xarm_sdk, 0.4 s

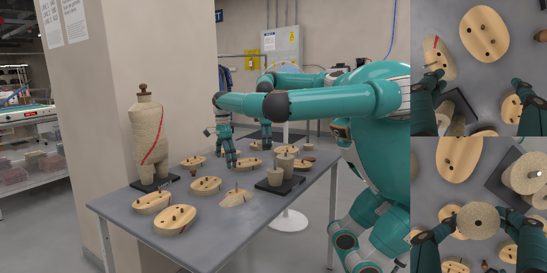R 412 -129 855, 0 0 -100, -1 100 0, 60, tips 0 -40 145, 12 36 146, -12 37 147. L 587 0 837, 1 0 -100, 41 -91 0, 120, tips 0 69 146, 12 -68 147, -12 -67 147. Base. Camera 534 1041 1195, 12 -96 -24, -99 -10 -7
right.set_servo_cartesian([412.3, -129.5, 855.0, -179.8, 0.2, -179.2])
right.set_gripper_position(402)
right.move_thumb(0.0, -40.1, 145.3)
right.move_index(11.5, 35.9, 146.4)
right.move_middle(-11.5, 37.2, 146.6)
left.set_servo_cartesian([586.5, 0.2, 836.7, 179.9, -0.3, 24.2])
left.set_gripper_position(806)
left.move_thumb(0.0, 68.9, 145.5)
left.move_index(11.5, -68.3, 146.8)
left.move_middle(-11.5, -67.2, 147.0)
base.move(0.0, 0.0, 0.0)

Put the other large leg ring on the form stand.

right.set_servo_cartesian([400.3, -18.2, 884.3, -180.0, -0.1, -174.6])
right.set_gripper_position(302)
right.move_thumb(0.0, -22.7, 142.5)
right.move_index(11.5, 22.3, 144.5)
right.move_middle(-11.5, 22.6, 144.5)
left.set_servo_cartesian([586.2, 0.3, 835.8, 179.9, -0.3, 24.2])
left.set_gripper_position(811)
left.move_index(11.5, -68.3, 146.9)
left.move_middle(-11.5, -67.6, 146.9)
